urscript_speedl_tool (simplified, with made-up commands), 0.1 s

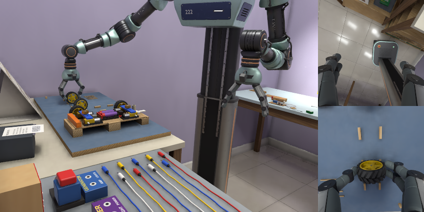R -453 321 1291, 0 100 0, -83 0 -56, 58, tips 0 -37 145, 12 38 146, -12 38 147. L 315 232 857, 0 100 0, -81 0 59, 126, tips 0 75 145, 12 -74 147, -12 -74 147. Base. Camera 379, 1 27 96, 100 -4 0

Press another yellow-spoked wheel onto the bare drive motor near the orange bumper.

right: speedl(in_tool([0.001, 0.000, -0.118, 0.00, 0.00, 0.00]), a=5)
right: rq_move(168)
right: set_thumb([0.000, 0.000, 0.000])
right: set_index([0.000, -0.011, 0.000])
right: set_middle([0.000, -0.011, 0.000])
left: speedl(in_tool([0.000, 0.000, 0.000, 0.00, 0.00, 0.00]), a=5)
left: rq_move(0)
left: set_thumb([0.000, 0.000, 0.000])
left: set_index([0.000, 0.000, 0.000])
left: set_middle([0.000, 0.000, 0.000])
set_base([0.000, 0.000, 0.00])
